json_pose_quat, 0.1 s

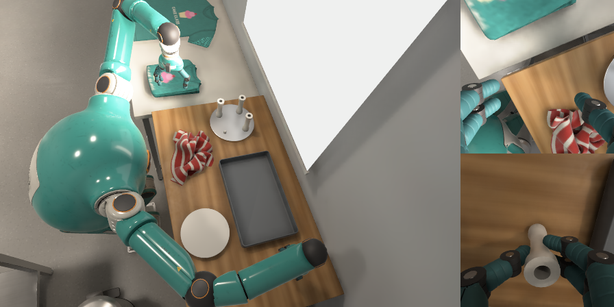R 570 -477 75, 1 1 -100, -16 99 1, 11, tips 0 -14 144, 12 14 146, -12 14 146. L 309 271 169, -1 1 -100, 91 -41 -1, 83, tips 0 51 146, 12 -49 147, -12 -50 147. Base. Camera 245 -532 1059, 21 44 -87, 96 -24 11
{"right": {"position": [0.570, -0.477, 0.075], "rotation": [0.004, -0.082, 0.997, 0.005], "gripper": 0.011, "thumb": [0.000, -0.014, 0.144], "index": [0.012, 0.014, 0.146], "middle": [-0.012, 0.014, 0.146]}, "left": {"position": [0.309, 0.271, 0.169], "rotation": [0.005, -0.840, -0.543, 0.002], "gripper": 0.083, "thumb": [0.000, 0.051, 0.146], "index": [0.012, -0.049, 0.147], "middle": [-0.012, -0.050, 0.147]}, "base": [0.000, 0.000, 0.000]}

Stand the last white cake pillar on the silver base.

{"right": {"position": [0.569, -0.476, 0.107], "rotation": [0.005, -0.082, 0.997, 0.005], "gripper": 0.000, "thumb": [0.000, -0.004, 0.140], "index": [0.012, 0.006, 0.143], "middle": [-0.012, 0.004, 0.142]}, "left": {"gripper": 0.084, "middle": [-0.012, -0.049, 0.147]}}
